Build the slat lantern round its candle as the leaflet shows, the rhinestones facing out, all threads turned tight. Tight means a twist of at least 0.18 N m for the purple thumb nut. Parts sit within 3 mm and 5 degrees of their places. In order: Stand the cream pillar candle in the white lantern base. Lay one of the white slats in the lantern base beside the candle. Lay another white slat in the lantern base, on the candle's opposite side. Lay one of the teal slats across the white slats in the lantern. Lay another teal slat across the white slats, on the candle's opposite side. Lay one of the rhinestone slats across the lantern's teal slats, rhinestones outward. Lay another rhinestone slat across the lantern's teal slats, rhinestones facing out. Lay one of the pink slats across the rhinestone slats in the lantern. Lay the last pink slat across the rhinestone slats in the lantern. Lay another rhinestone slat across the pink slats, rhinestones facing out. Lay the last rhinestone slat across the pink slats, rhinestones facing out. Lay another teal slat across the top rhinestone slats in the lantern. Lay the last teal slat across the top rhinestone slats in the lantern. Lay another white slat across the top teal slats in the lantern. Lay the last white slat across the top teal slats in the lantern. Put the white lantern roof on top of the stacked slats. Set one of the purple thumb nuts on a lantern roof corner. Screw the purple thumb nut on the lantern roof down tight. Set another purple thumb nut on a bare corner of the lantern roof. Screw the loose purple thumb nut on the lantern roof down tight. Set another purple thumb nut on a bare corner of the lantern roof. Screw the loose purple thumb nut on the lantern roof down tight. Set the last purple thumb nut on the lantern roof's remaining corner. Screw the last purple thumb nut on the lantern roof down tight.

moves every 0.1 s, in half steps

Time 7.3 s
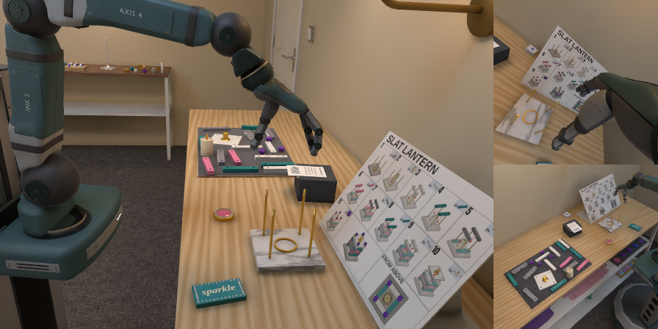C523 R521567433500600500600500493096t515488623i521606624m504606625e404509439

hold
Rt500499499i500502499
Rt500492497i500509496m500505498
Rt499485492i500517490m500513493
Rt501480487i500522484m500518487
Rt501483487i500517487m500518486
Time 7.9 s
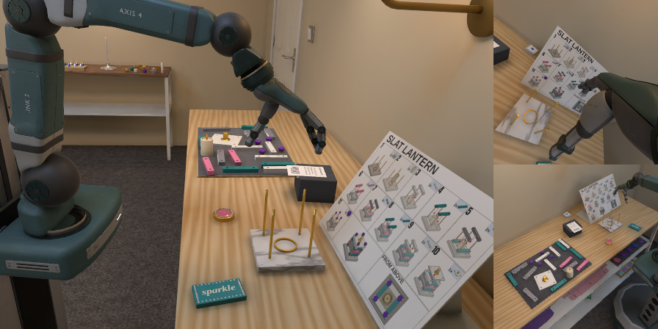C523 R521567433500600500600500493096t515474616i521620617m504618619e404509439

Rt499491492i500510490m500512490
Rt499496495i500505495
hold
Rm500501499
R500496500
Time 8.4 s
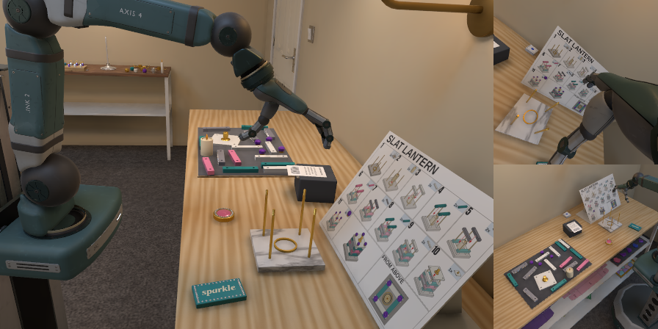C523 R521567433500600500600500493096t515464607i521630607m504630609e404509439

R500486500e500486500
R500470500e500470500
R500458500e500460500
R500450500e500458500
R500450500e500458500
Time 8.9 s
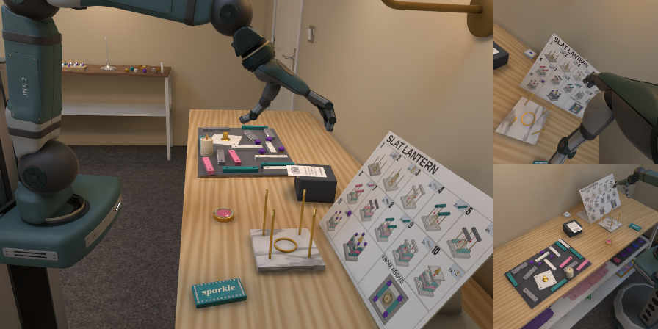C523 R521556433500600500600500493096t515464607i521630607m504630608e404502439

R500456500e500458500
R500460500e500458500
R500458500e500458500
R500460500e500458500
R500460500e500458500
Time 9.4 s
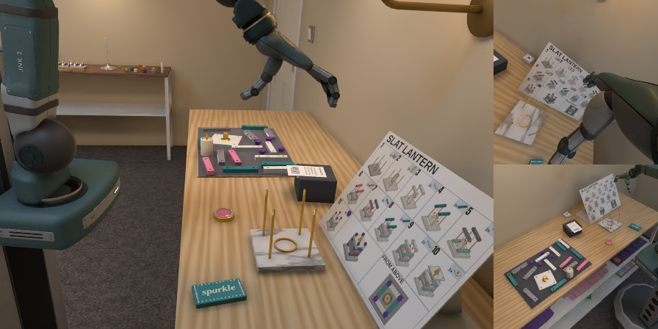C523 R521545433500600500600500493096t515464607i521630607m504630608e404490439

R500460500e500458500
R500458500e500458500
R500460500e500458500
R500468500e500458500
R500482500e500470500
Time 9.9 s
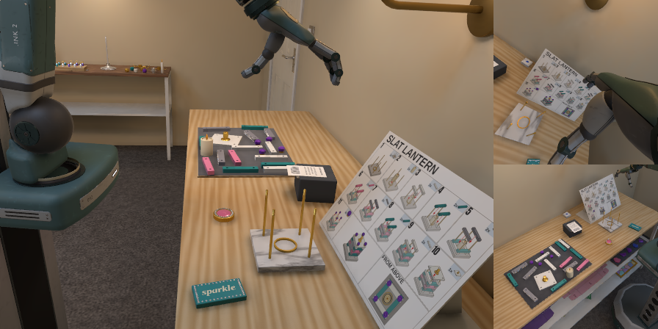C523 R521535433500600500600500493096t515464607i521630607m504630608e404479439

hold
hold
hold
hold
R503480510500498500500t500503503i500494505m500495504
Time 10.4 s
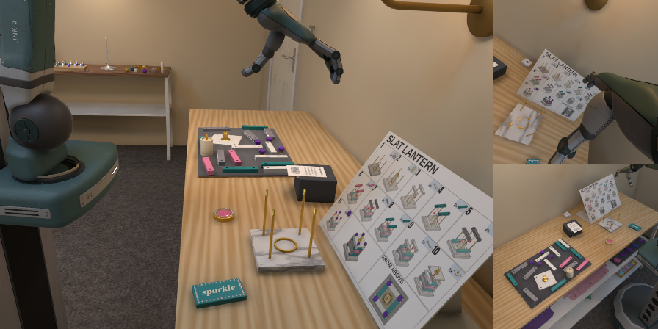C523 R521534433500600500600500493096t515464607i521630607m504630608e404477439

R508468529500494500500t500511509i500486510m500488510
R519488560500486500500t500512509i500486510m500488509
R525520590500478500500t500510508i500487509m500488509
R526542612500474500500t501506504i500489507m500488508
R521552623500474500500t501504503i500489507m500488507
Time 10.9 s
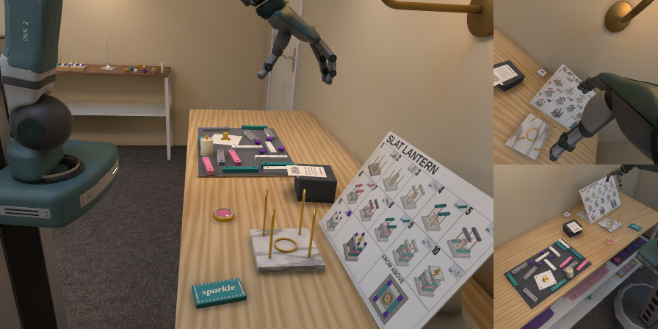C523 R527537454500600499599500510096t515478618i521611622m504612623e409478440

R516554629502474499500t500504502i500488505m500487504
R510552631502474499500t500505503i500489503m500487502
R501552632502474499500t500508504i500491501m500488500
R494552632502474499500t500511504i500487500m500488500
R486552633502474499500t500513503i500488500m500488500
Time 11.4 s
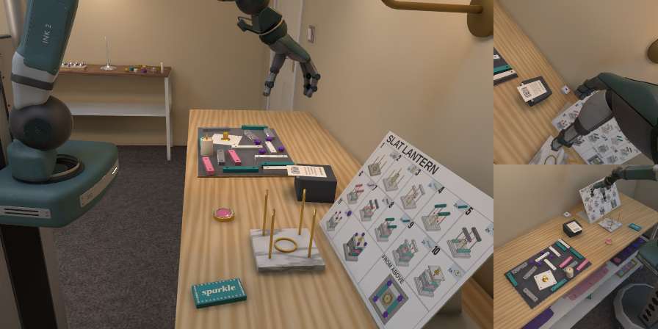C523 R528551488500600499594500534087t515489623i521592625m504592625e419480446

R481550632501476502500t500511502i500495500m500495500
R475550631501476502500t500512501i500496500m500495500
R470550630502476499500t500513500
R461550628502476499500t500504501i500497500m500498500
R454548626502476499500t500513500i500489499m500494499
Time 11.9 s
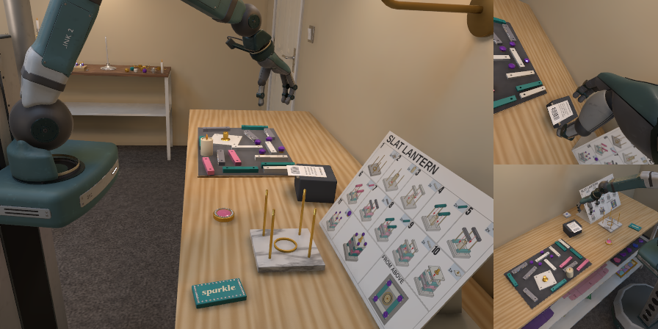C523 R520565521500600499584500554066t515504625i521585625m504586625e427484456

R449548622502476499500t500501500i500499500m500499500
R444548621502476499500t500512499i500494500m500497500
R439548617500476500500t500498499i500505500m500503500
R433548616501478502500i500504500m500502500
R428548613503478500500
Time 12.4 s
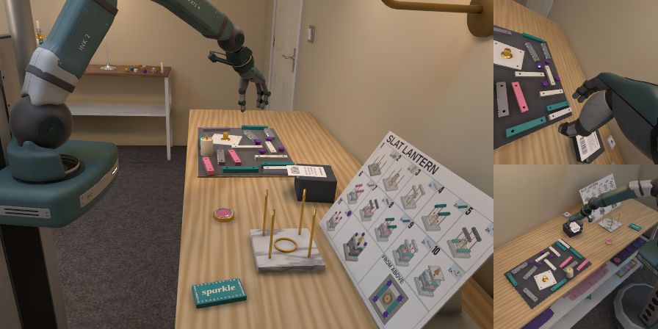C523 R505578552500600499570501571060t515509624i521584625m504585625e430489470

R423546609502478499500t500498500
R417546604500476500500
R414544600500478500500
R414542593503480500500
R417538584503482500500
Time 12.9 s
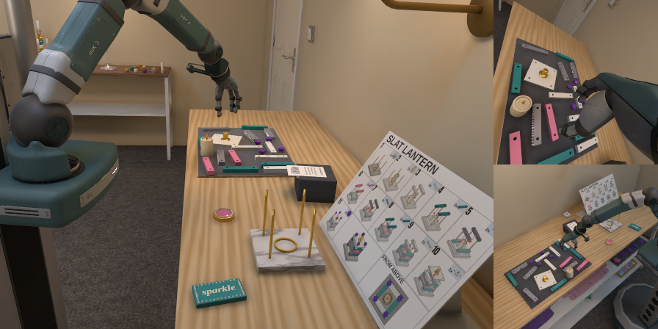C523 R484590578500600500554500584062t515508624i521585625m504585625e429497484

R425536571502482499500
R436534558500486500500
R453534541501490502500
R470534524
R485522510
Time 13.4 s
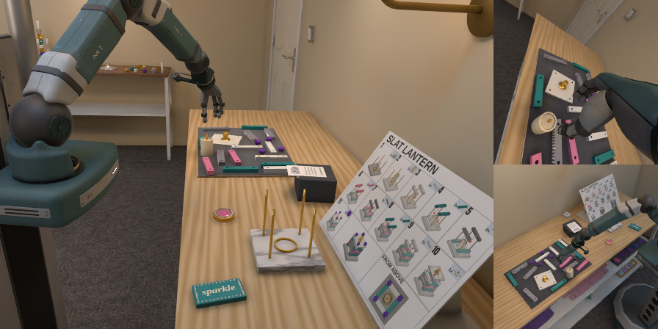C523 R472599589500600500546500589062t515508624i521585625m504585625e427503493

R492508503500498500500
hold
hold
R498518497
R497540495
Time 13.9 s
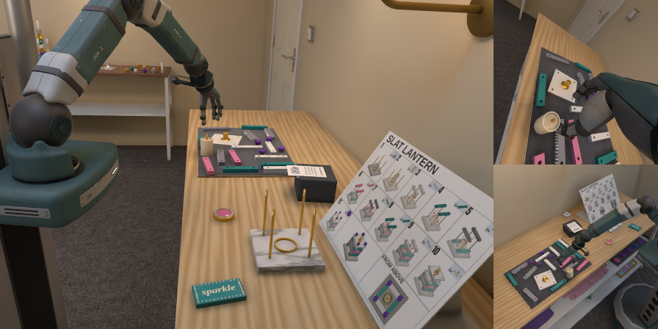C523 R471602589500600500545500589062t515508624i521585625m504585625e427503494

R494552495
R493552493
R494550492502500499500
R494552492
R494550495
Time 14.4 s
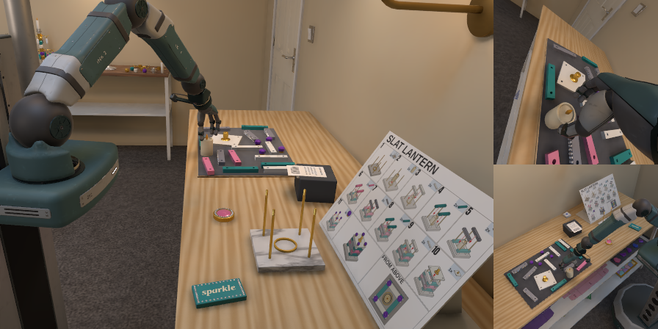C523 R469616587500600500545500589062t515508624i521585625m504585625e428508498

R494548495
R498538497500500500500
R499530498
R499516498
hold
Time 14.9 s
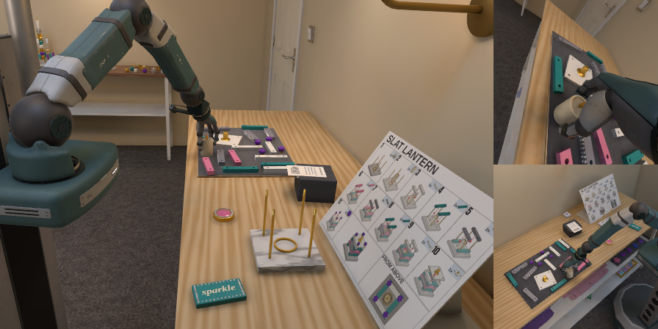C523 R468624587500600500545500589062t515508624i521585625m504585625e430512501

hold
hold
Rt500506500i500495500m500495500
hold
Ri500495500m500495500
Rt500504500i500495500m500495500
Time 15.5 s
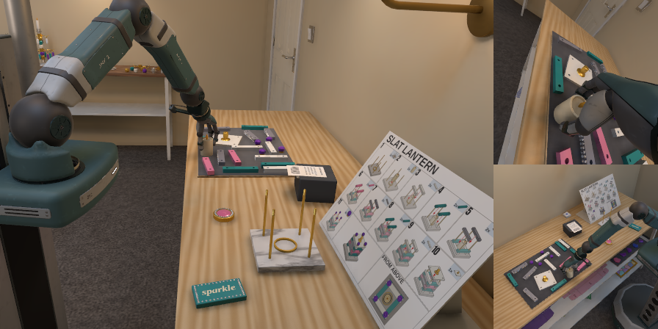C523 R468624587500600500545500589051t515514624i521580625m504580625e430512501

Rt500504500i500495500m500495500
Rt500504500i500495500m500495500
Rt500504500i500495500m500495500
Rt500504500i500495500m500495500
Rt500499500i501500500m500495500
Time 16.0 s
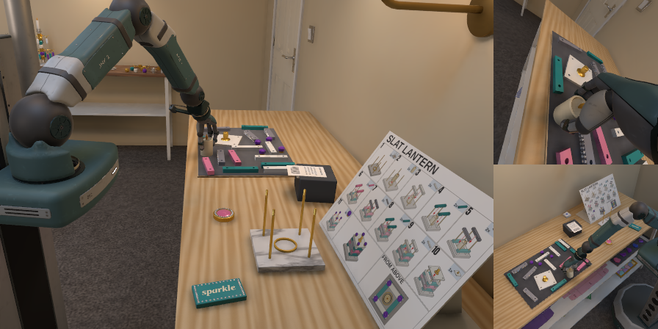C523 R468624587500600500545500589041t515517624i521574626m504573625e430512501

Rt500502500i500499500m499500500
Rt500509499i500495499m500499499
Rt501516497i499491498m500498499
Rt501516497i499490498m501496499
Rt501516497i500489498m500494499
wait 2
R499476496i499489498
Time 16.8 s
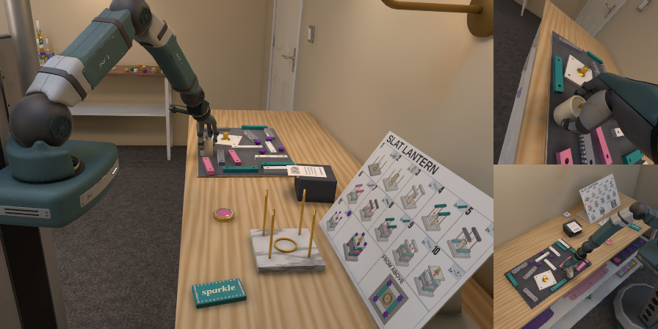C523 R468624587500600500545500589038t515519624i522573625m504572625e430512501

R495452486
R482442464
R471448442
R469458436
R473468441
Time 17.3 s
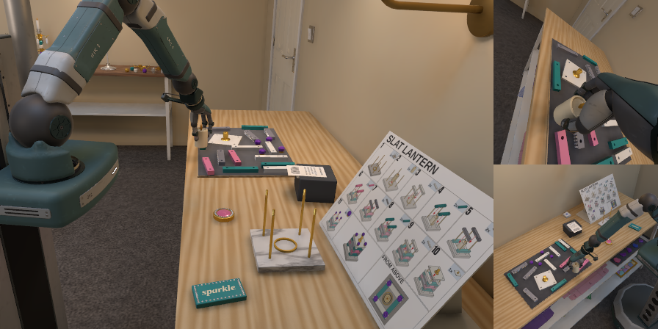C523 R463612576500600501545499589038t515519624i521573625m504572625e424499490

R484484464
hold
R500500500
hold
hold
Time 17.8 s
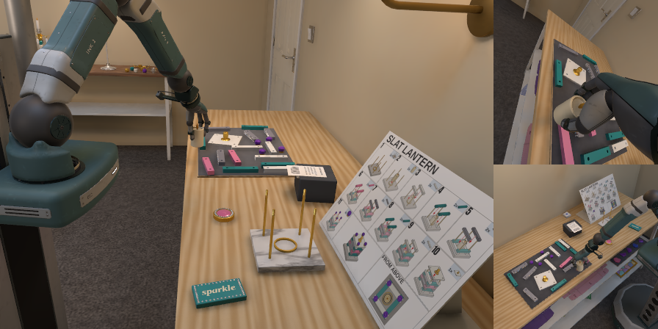C523 R461610571500600500545500589038t515519624i521573625m504572625e423496487

hold
B500500498
B499500490
B498500479
R502500499 B496500467
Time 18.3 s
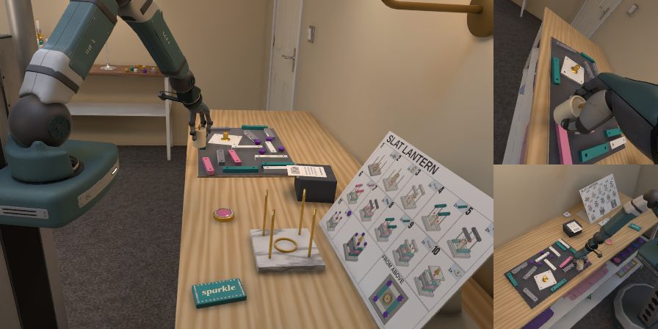C523 R465610569500600500548500588038t515519624i521573625m504572625e424496486

B495500457
B494500448
R500498497 B494500440
B493500433
B493501428
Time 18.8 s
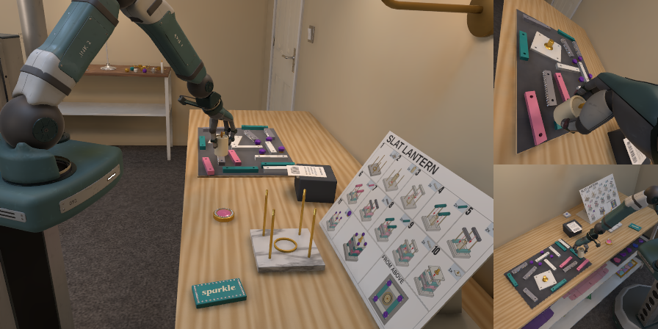C523 R486610550500600500565500576038t515519624i521573625m504572625e429496477

B492501424
R502500499 B491501422
B491501421
B492501421
B492501423
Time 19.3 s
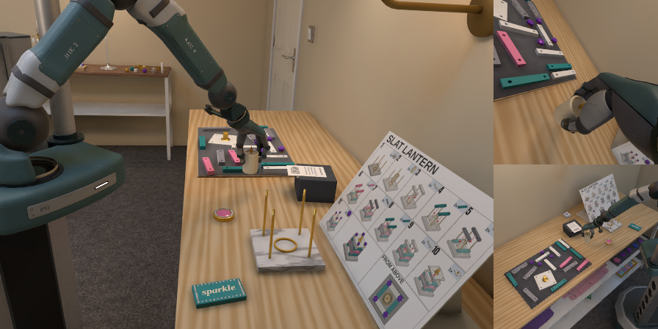C523 R510610517500600500584500554038t515519624i521573625m504572625e434496463

B492501427
B493501433
B494501441
R500498500 B495500448
B495500457
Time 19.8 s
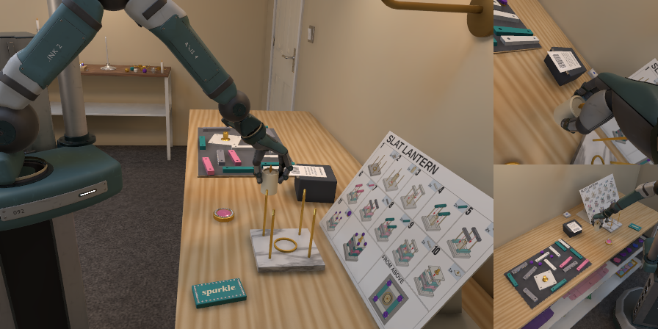C523 R521610485500600500595500532038t515519624i521573625m504572625e434496451

B496500467
R500500500t500516497m501494498 B498500478
R500500500 B499500489
R498500501
hold
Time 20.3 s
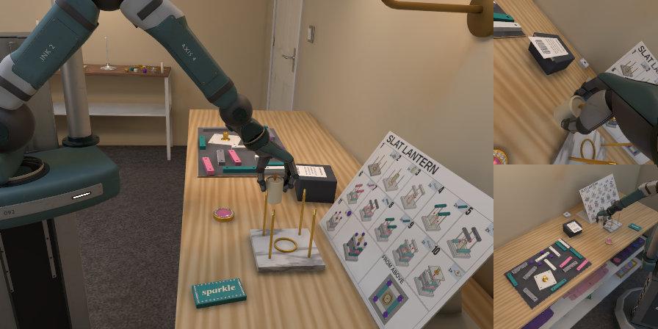C523 R522610475500600500597500525038t515519624i521573625m504572625e434496448

R500498500
hold
hold
R499494498
R500474490500502500500
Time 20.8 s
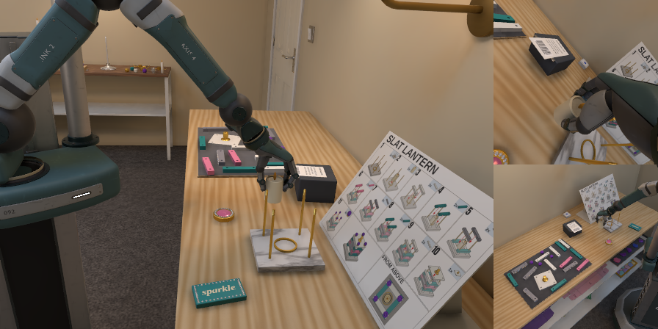C523 R522609475500600500597500526038t515519624i521573625m504572625e433496448

R503454476500504500500
R509452444500510500500
R515460414500518500500
R518470394500520500500
R517484392500520500500
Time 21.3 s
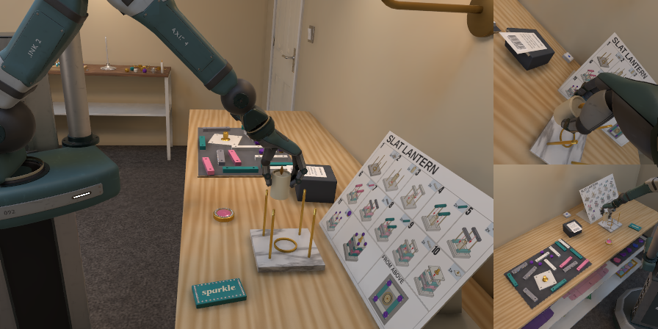C523 R525599458500600500599500514038t515519624i521573625m504572625e428491441

R516516405500518500500
R513548422498514501500
R508570450498508501500
R502574479
R498564494
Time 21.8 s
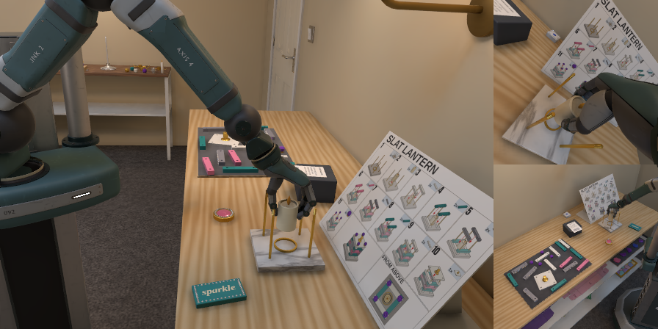C523 R528611442500600500600500503038t515519624i521573625m504572625e436497436

R499548498
R499526498
R500508500
hold
hold
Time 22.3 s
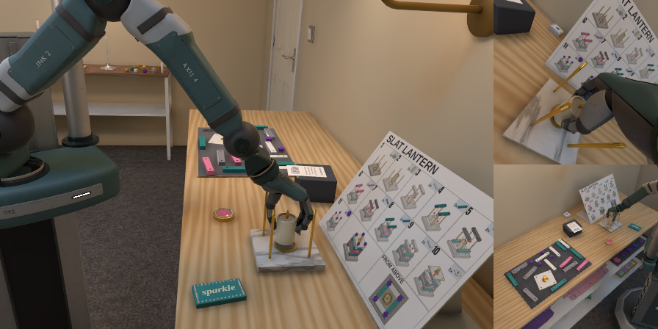C523 R528618442500600500600500503038t515519624i521573625m504572625e440500436

R502504499502502499500
R503508498502504499500
R502510499
R500508500
R500506500
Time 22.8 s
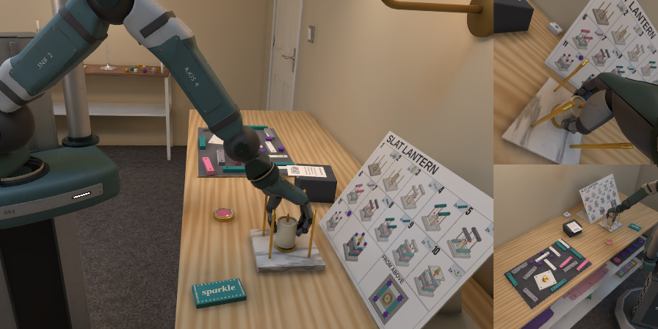C523 R528620442500600501600500502038t515519624i521573625m504572625e441501436

R500506500
R500506500
R500504500t502516497
R500502500
hold
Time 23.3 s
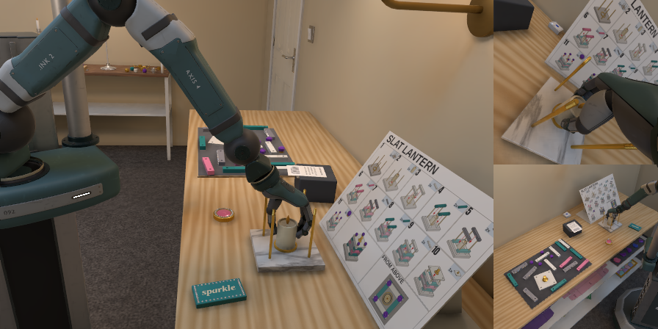C523 R528621442500600501600500502038t515519624i521573625m504572625e442502436

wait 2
Rt501508499i500495499m500497499
Rt499500500i500499500m500499500
Rt500498500i500502500m500502500
Rt500496500i500504500m500504500
Rt500491500i500511500m500512500
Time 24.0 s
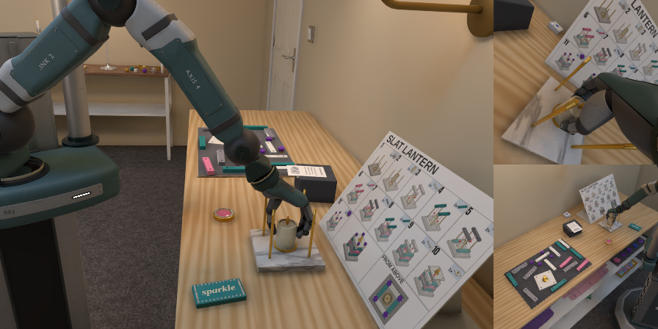C523 R528621442500600501600500502045t515515624i521576625m504575625e442502436

Rt500490500i500511500m500512500
Rt500494500m500508500
hold
hold
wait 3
R497488500
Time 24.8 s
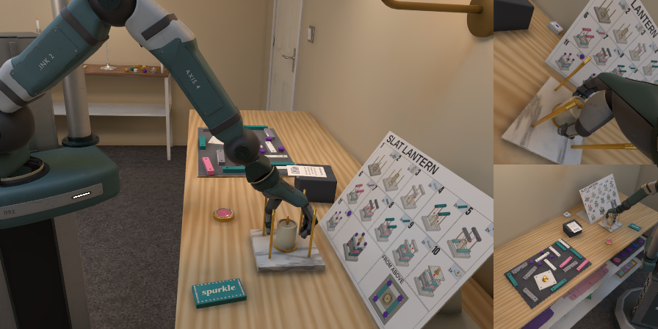C523 R528621442500600501600500502062t515508625i521586625m504585625e442502436

R497478500
R500484500
hold
hold
hold
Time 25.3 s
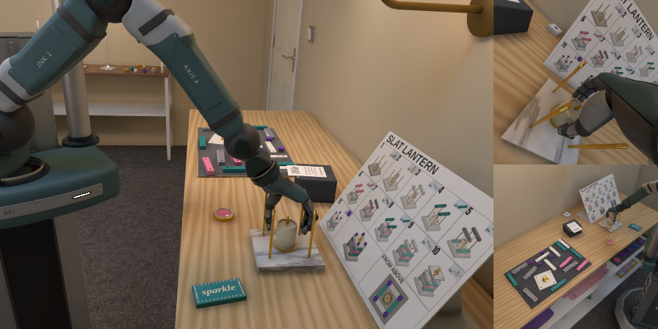C523 R528619442500600501600500502062t515508625i521586625m504585625e440500436

R500468500t500495500i500505500m500506500
R500436500t500483499i500517500m500518500
R498408504500500500500t500475495i500528493m500526496
R499398516500498500500t500474492i500524491m500524493
R501410553500490500500t499482492i500516491m500516493
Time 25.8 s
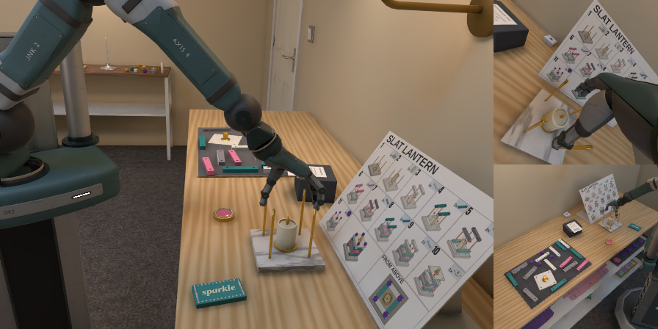C523 R528601443501600501600499503096t515484621i521611621m504610622e431493436

R503436594501482502500t497490495m500510495
R505466621500478500500t498496497
R506490633500476500500t501498498
R507500637500476500500t502499499
R506508636500476500500
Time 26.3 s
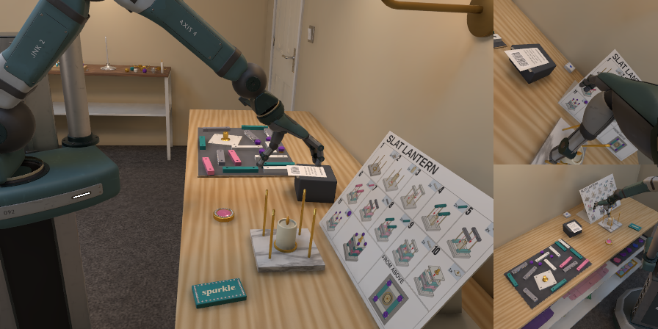C523 R530592474500600501597500523096t515474615i522619616m504620617e430493446

R503534618500480500500
R502562592500486500500
R499578554502492499500
R498578518
R497550502
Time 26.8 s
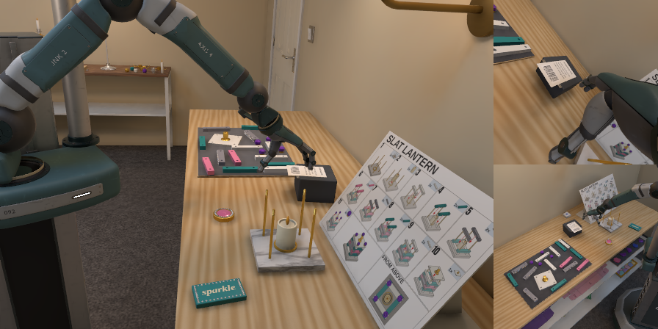C523 R531607493500600500594500534096t515474615i522619616m504620617e438502455

hold
R498500501
hold
B499500499
B494500494
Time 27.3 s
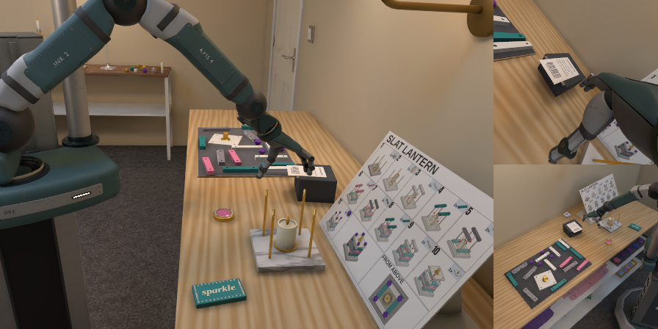C523 R530610493500600501594500534096t515474615i522619616m504620617e439503455

B485500484
B474501472
R499500498 B463501461
B453502452
B445503444
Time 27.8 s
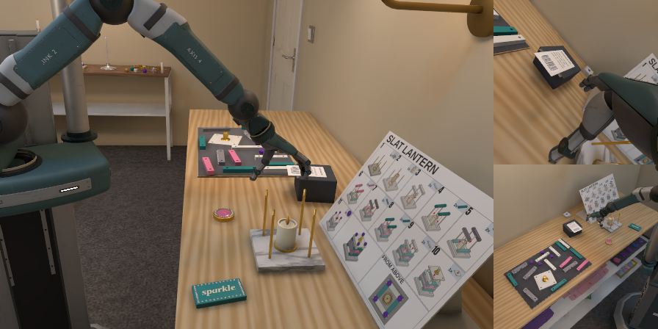C523 R526610487500600501597500523096t515474615i522619616m504620617e431503461

R500498500 B440503438
B436504435
B434504432
R499500498 B433504432
B435504434
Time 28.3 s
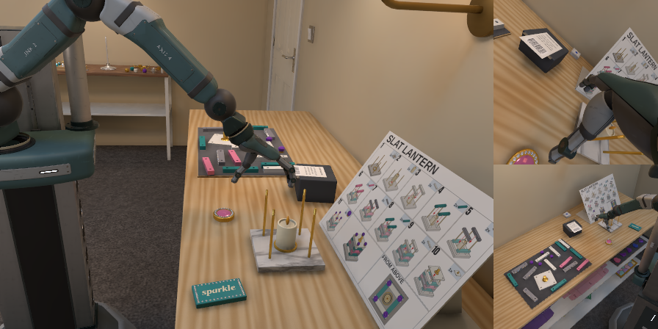C523 R513610478500600501600500498096t515474615i522619616m504620617e415503475

B439504437
B445503443
B452503451
R500500500 B460502459
R502500499 B469502470
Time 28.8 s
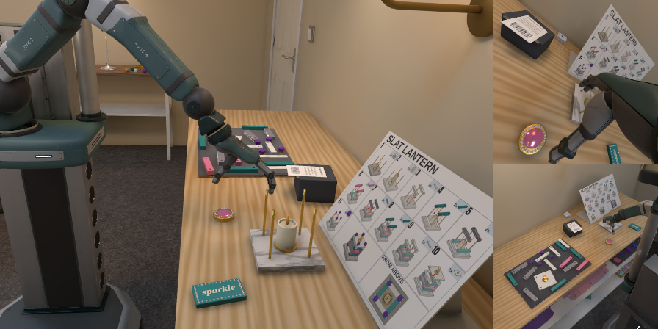C523 R502610472501600500597500477096t515474615i522619616m504620617e405503490

B480501482
R500500500 B491501494
R500500500 B492501507
B482500521
R499500506 B467500539
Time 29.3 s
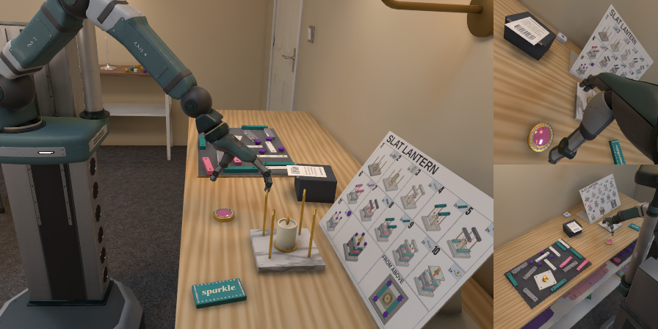C523 R501610479501600501597500476096t515474615i522619616m504620617e404503498

R500498510 B454498555
R501498504 B445497566
B441497571
B442497568
B448497564
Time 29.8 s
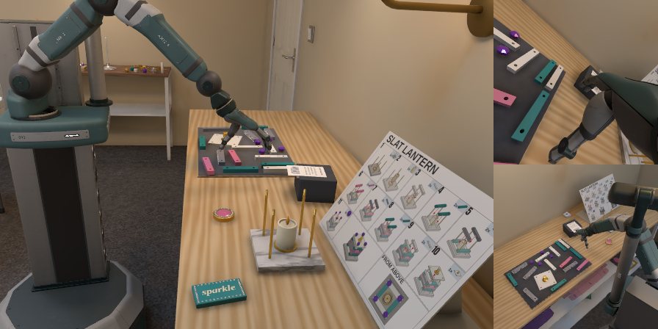C523 R502610545500600501600500499096t515474615i522619616m504620617e404503541

B457497554
B469498539
R499500496 B484499519
hold
R501500494
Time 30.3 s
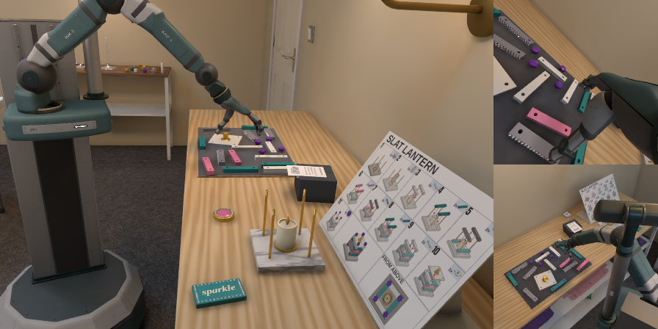C523 R497610577500600501599500511096t515474615i522619616m504620617e400503562

hold
hold
hold
hold
hold
